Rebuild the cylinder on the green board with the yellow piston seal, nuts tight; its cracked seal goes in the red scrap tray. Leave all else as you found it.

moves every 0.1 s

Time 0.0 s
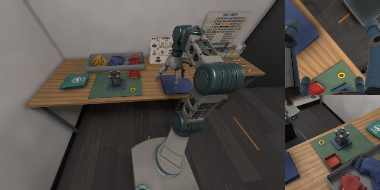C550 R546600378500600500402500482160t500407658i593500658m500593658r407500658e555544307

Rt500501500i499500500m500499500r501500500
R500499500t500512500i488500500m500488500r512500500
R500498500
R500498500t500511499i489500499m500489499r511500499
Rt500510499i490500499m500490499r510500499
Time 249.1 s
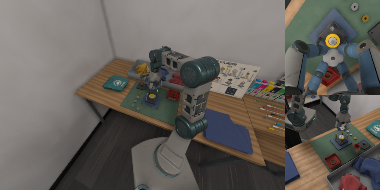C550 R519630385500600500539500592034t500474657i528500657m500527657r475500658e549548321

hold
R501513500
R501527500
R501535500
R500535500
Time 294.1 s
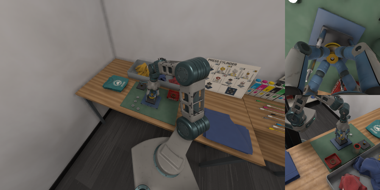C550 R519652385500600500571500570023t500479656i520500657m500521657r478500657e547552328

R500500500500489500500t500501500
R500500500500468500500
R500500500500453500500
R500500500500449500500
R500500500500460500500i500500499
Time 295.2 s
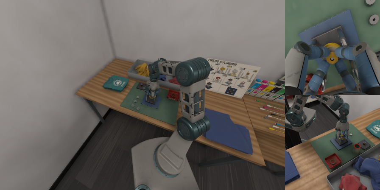C550 R519652385500600500502500600023t500478656i519500657m500520657r479500657e547552328

Rt500496502i497500501r504500500
Rt500504498i493500496m500493496r507500496
R500500500t500515492i477500486m500477485r523500486
Rt500525486i464500474m500464473r537500474
Rt500523485i462500470m500461470r539500470
Rt500522487i462500471m500462471r539500471
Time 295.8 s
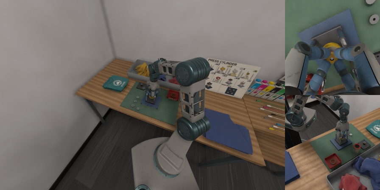C550 R519652385500600500502500600016t500482654i517500656m500517656r482500656e547552328

R500499500500502500500
R500499500500511500500
R500499500500520500500
R500499500500525500500
R500499499500526500500
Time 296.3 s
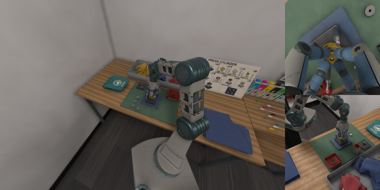C550 R519652385500600500526500597016t500482654i517500656m500517656r482500656e547552328

R500499499500526500500
R500499499500527500500
R500499499500527500500
R500499499500525500500
R500499499500517500500
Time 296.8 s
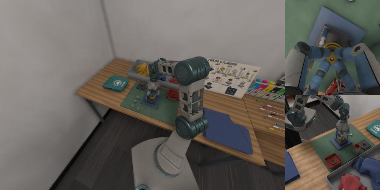C550 R519652385500600500566499575016t500482654i517500656m500517656r482500656e546551328

hold
hold
hold
Rt500511495i479500488m500479488r522500488
Rt500499500i501500500m500500501r501500500
Rt500498500i502500500m500502500r498500500
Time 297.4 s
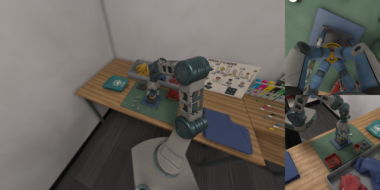C550 R519652385500600500570499571020t500480655i519500657m500519657r480500657e546551328

Rt500498500i502500500m500502500r498500500
hold
Rm500500499
R500499500i500500499r500500499
Re503504500
Rt500502500m500499499
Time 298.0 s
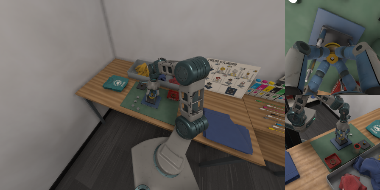C550 R519652385501600500571500571023t500479655i520500656m500521657r478500657e547552328

hold
Rm500499499
Rt500496500i507500500m500506499r493500500
R500496500t500478501i521500501m500523499r480500501
R500491500t500472501i523500501m500526500r478500501
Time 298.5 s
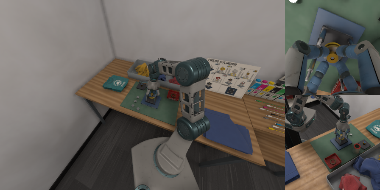C550 R519651385500600500571500571035t500474655i527500657m500527656r472500657e547552328

R500484500t500481502i518500501m500519501r483500501
R501476500m500508501
R500465500r496500500
R500457502
R501459513
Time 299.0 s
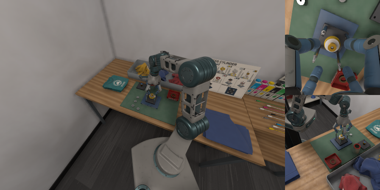C550 R519636386500600501571499571072t500455657i545500657m500546657r455500657e549549323

R502468526
R503485540499500500500
R503500549
R504510553
R504515551
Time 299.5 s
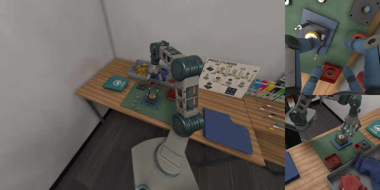C550 R521629406500600499571501571072t500455657i545500657m500546657r454500657e544555338

R504521546
R503526539
R502525530
R501519521
R500511512
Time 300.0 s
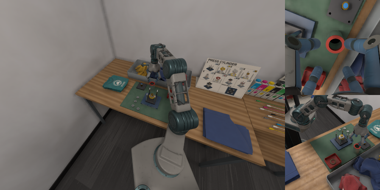C550 R522640424500600499571501571072t500455657i545500657m500546657r454500657e539567355

hold
hold
hold
hold
R500512500
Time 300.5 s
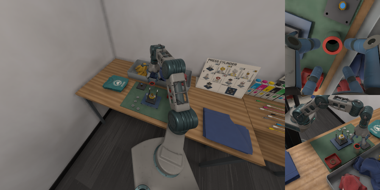C550 R522641426500600500571500571072t500455657i545500657m500546657r454500657e538568356

R500525500e503509503
R499536501
R500540501
R499537500
R499529500
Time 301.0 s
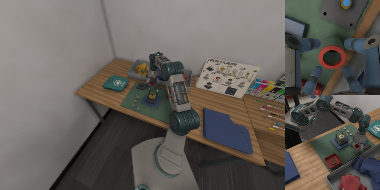C550 R522657426500600499571500571072t500455657i545500657m500546657r454500657e539574359

R500519500
R500512500
R500508500
R500507499
hold
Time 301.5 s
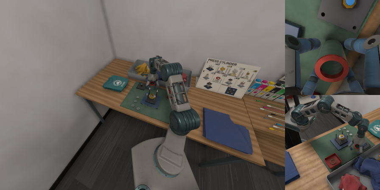C550 R522666426500600500571500571072t500455657i545500657m500546657r454500657e538576360

R500501500
hold
hold
Rt500505500i495500500m500496500r505500500
hold
Rt500505500i495500500m500496500r505500500
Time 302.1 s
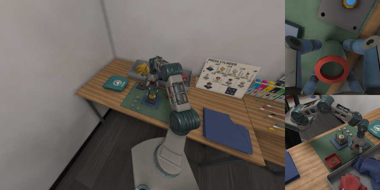C550 R522666426500600500571500571065t500459657i541500657m500543657r458500657e538576360

Rt500505500i495500500m500496500r505500500
Rt500505500i495500500m500496500r505500500
Rt500505500i495500500m500496500r505500500
Rt500505500i495500500m500496500r499500500
Rt500499500i499500500m500496501r499500500
Rt500503499i496500499m500497500r506500499
Rt500509497i487500496m500488496r515500496
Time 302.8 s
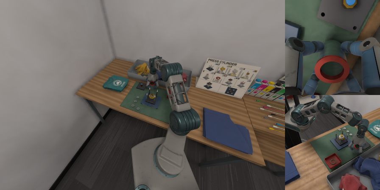C550 R522666426500600500571500571055t500463658i536500658m500538658r461500658e538576360

Rt500515495i479500492m500480492r523500492
Rt500516494i477500490m500477491r524500491
R501497500m500478491
R501492500i478500491r524500491
R500483500
R499474500
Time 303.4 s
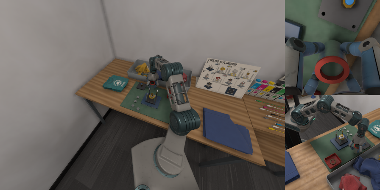C550 R522663426500600500571500571052t500466657i534500657m500536657r463500658e539575359

R499464499500498500500
R500455496500495500500
R500450491500493500500
R499450483500491500500e505480481
R498456475499491500500e507479476
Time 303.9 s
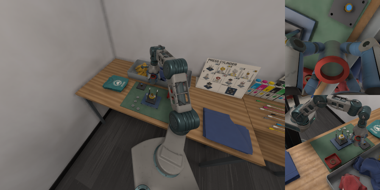C550 R522640422500600501564500577052t500466657i534500657m500536657r463500658e540565352

R498462466499491500500e508476471
R497473458499491500500e510475464
R496487452500491500500e513477460
R496496450499491500500
R497500451499491500500
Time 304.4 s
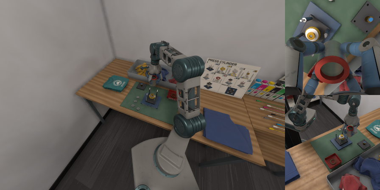C550 R520628400500600501550499587052t500466657i534500657m500536657r463500658e546553333

R497501457499491500500
R498500467499491500500
R499500479499493500500
R499500491
hold
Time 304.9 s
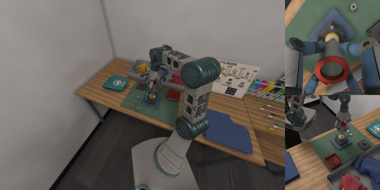C550 R519628385500600501538499592052t500466657i534500657m500536657r463500658e550548321

hold
hold
R500513500
R499526500
R499534500
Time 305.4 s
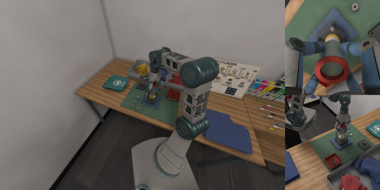C550 R519633385500600500539500592052t500466657i534500657m500536657r463500658e549549322

R499534500
R500528500500500500500
R500519500
R500511499
R500507499
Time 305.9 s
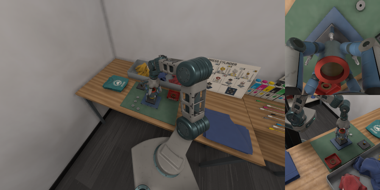C550 R519647385500600500539500592052t500466657i534500657m500536657r463500658e547551326

R500505500
R500505500
hold
hold
hold
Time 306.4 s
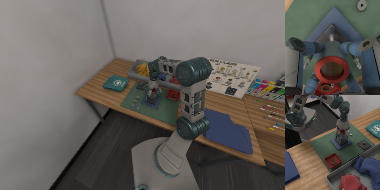C550 R519649385500600500539500592052t500466657i534500657m500536657r463500658e547551327

R500505500
R500510500
R500512500
R500511500
R500510500
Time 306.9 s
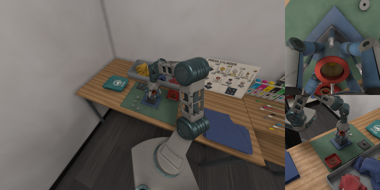C550 R519653385500600500539500592052t500466657i534500657m500536657r463500658e546553329

R501509499
R500507500
R500504500
hold
hold
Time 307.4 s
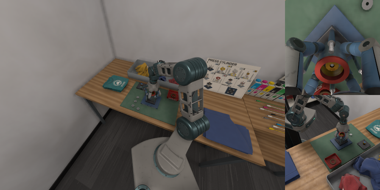C550 R519657385500600500539500592052t500466657i534500657m500536657r463500658e546553330

hold
R500500500t500507498i489500496m500488496r513500496
Rt500501500i501500500m500501500r501500500
Rt500498500i502500500m500502500r498500500
Rt500496500i504500500m500504500r496500500
Rt500490500i510500500m500508500r491500500
Rm500508500
Rm500504500r496500500
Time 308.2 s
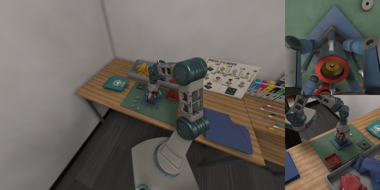C550 R519657385500600500539500592069t500456657i543500657m500544657r455500658e546553330

Rm500501500
hold
hold
R500496500
R500491500
R500484500
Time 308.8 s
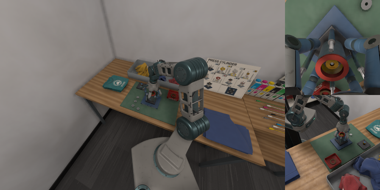C550 R519656385500600500539500592072t500454657i546500657m500546657r454500658e546553329

R500477499
R500467499
R500457501
R499451503e506495489
R496453507
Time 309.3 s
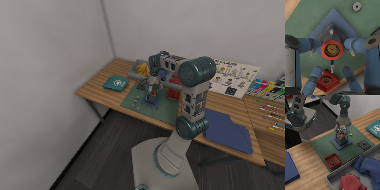C550 R519636386500600500538500592072t500454657i546500657m500546657r454500658e549549323

R490469522
R482487538
R477500547
R477505548
R478509547
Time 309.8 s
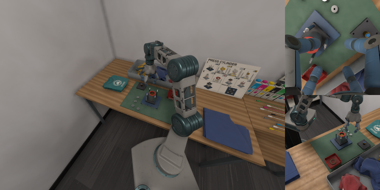C550 R510628404500600499539501592072t500454657i546500657m500546657r454500658e539555338

R478513547
R479521543
R481530539
R484535534
R486535530
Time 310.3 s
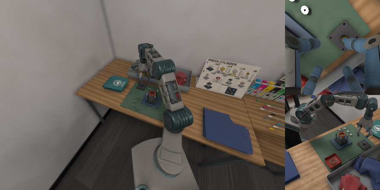C550 R500640425500600499539501592072t500454657i546500657m500546657r454500658e525572358

R489529523e486529519
R492521516e491523513
R496511509
hold
R499501501
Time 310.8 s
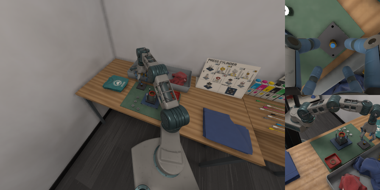C550 R496649432500600499539500592072t500454657i546500657m500546657r454500658e520582365

hold
hold
R499514500t500512500i488500500m500488500r513500499
R499528500500499500500
R499536500t500512500i488500500m500488500r513500500
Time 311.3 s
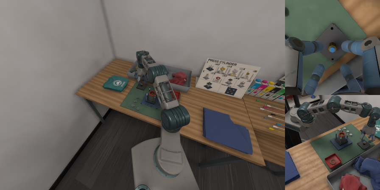C550 R496657433500600500538500593052t500465657i536500657m500536658r464500657e520583365

R500535500t500502499i497500499m500497499r503500499
R500526500t500506498i491500497m500491497r509500497
R501517500t500502499i498500499m500497499r503500499
R500511500t500506499i491500498m500491498r509500498
R500508500t500508498i488500496m500487496r513500496
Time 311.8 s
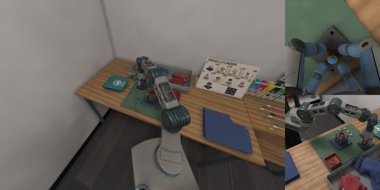C550 R496668433500600500538500593037t500471656i528500655m500527655r473500655e520587367

R500505500t500499502i501500502m500502502r498500502
Rt500500501i499500500m500499500r501500500
Rt500495502i507500503m500508503r492500503
Rr495500502
hold
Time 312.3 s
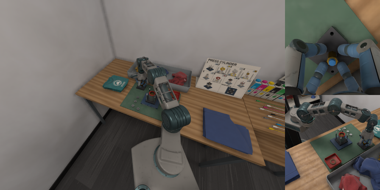C550 R496669433500600500538500593040t500470657i529500657m500529657r471500657e520588367

Rt500504500i498500501m500497501r503500501
hold
Rt500505500i496500500r505500500
Rt500504500i496500500m500495500r505500500
Rt500504500i496500500m500495500r505500500
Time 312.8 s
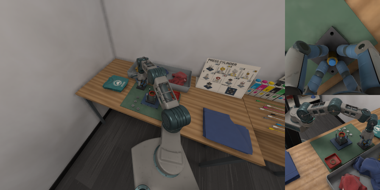C550 R496669433500600500538500593029t500476657i525500657m500524657r476500658e520588367

Rt500505500i496500500m500495500r505500500
Rt500505500i496500500m500495500r505500500
Rt500505500i496500500m500495500r505500500
Rt500505500i496500500m500495500r501500500
Rt500499500i496500500m500500499
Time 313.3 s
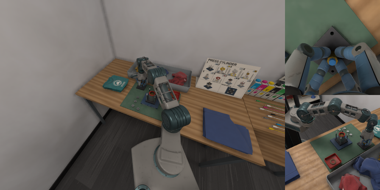C550 R496669433500600500538500593019t500481658i519500657m500519658r480500658e520588367

Ri495500500m500500499
Rt500503499i499500500m500496499r504500499
Rt500512495i486500493m500482492r517500492
Rt500519491i476500485m500472485r527500484
R500497500t500519490i474500484m500472483r528500483
R500492500i475500484m500472483r528500483
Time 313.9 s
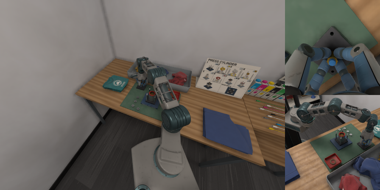C550 R496669433500600500538500593016t500483657i517500657m500518658r482500658e520588367

R500482500t500519489i473500483m500470481r530500482
R500472499t500521487i470500480m500467478r533500478
R501462496500495500500t500523485i468500477m500464474r536500475e504486493
R504454492500486500500e507481490
R507450487500478500500t500523486i468500477m500463474e510477486
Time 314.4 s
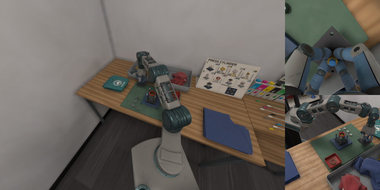C550 R497653431500600500529500596015t500484656i516500656m500518657r482500658e522581363

R508449483500473500500
R510453479500470500500
R514459473499468500500
R518470464499468499500
R521484457500468500500
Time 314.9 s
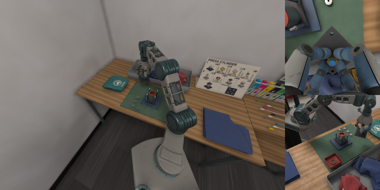C550 R502632421500600501481499598015t500484656i516500656m500518657r482500658e531566351

R523494452499468500500
R524498451499469500500
R522499453499469500500
R521499455499468500500
R519499462499468499500
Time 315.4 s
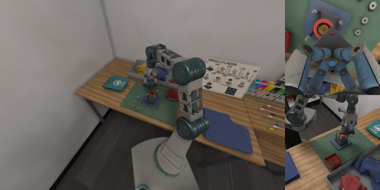C550 R515630394500600501426499567015t500484656i516500656m500518657r482500658e547553329

R515499471499469499500
R509499482499476500500i469501479
R504499492499488500500
R501499498
hold
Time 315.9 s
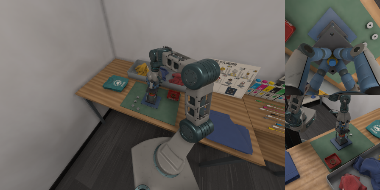C550 R519630385500600500408500538015t500484656i516500656m500518658r482500658e551550321

hold
hold
hold
R500506500
R500513499i469501479m500463473r536501475
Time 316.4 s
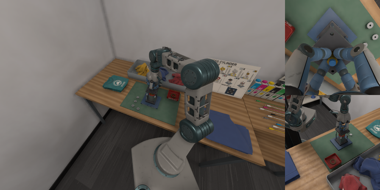C550 R519631385500600500408500539015t500484656i516500656m500518657r482500658e551550322

R500512499
R500507500
R500504500
R500504500
R500503500
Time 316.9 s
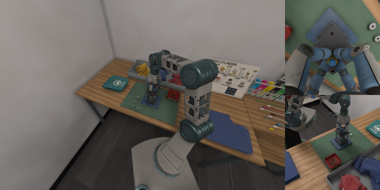C550 R519636385500600500408500539015t500484656i516500656m500518657r482500658e551551323

R500503500
hold
hold
hold
R500503500i469501479r536501474
R500507500i469501479r536501474
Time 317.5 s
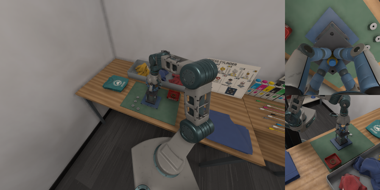C550 R519637385500600500408500539015t500484656i516500656m500518657r482500658e551551323

R500509499i470501480r536501475
R500508499i470501480r536501475
R500506500i470501480r536501475
R501504500i470501480m501462472r536501475
Ri470501480m501462472r536501475
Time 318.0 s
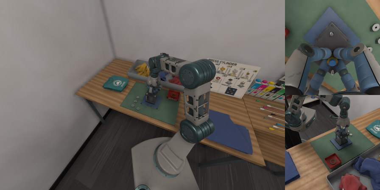C550 R519641385500600500408500539015t500484656i516500656m500517657r482500657e550552324

R500500500t500523487i470501480m501462472r536501475
Ri470502480m501462472r536501475
Ri470502480m501462472r536501475
Ri470502480m501462472r536502475
R500500500t500512494i484501491m500479488r520501489
Rt500500499i501500500m500500499r501500500
Rt500498500i502500500m500502500r498500500
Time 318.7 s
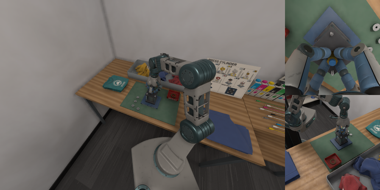C550 R519641385500600500408500539018t500482657i518500657m500519658r481500658e550552324

Rt500496500i504500500m500504500r496500500
Rt500493500i507500500m500507500r493500499
Rt500493500i507500500m500507499r493500499
Rm500504500r496500500
Rt500498500
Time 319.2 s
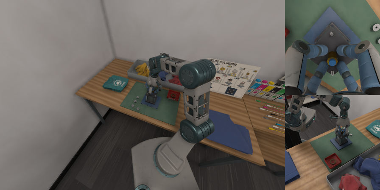C550 R519641385500600500408500539033t500474657i526500657m500526657r473500657e550552324

hold
hold
R500495500500504500500
R500489500500508500500
R500480500500510500500
R497474500500511500500
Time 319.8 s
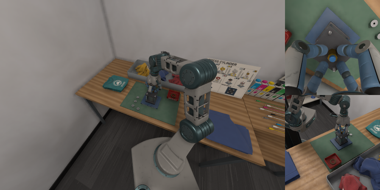C550 R519637385500600500412500547033t500474657i526500657m500526658r474500658e550551323

R483473504500511500500
R468477509500510500500e483506513
R454491512499510500500
R448505513499510500500
R451522513500510500500
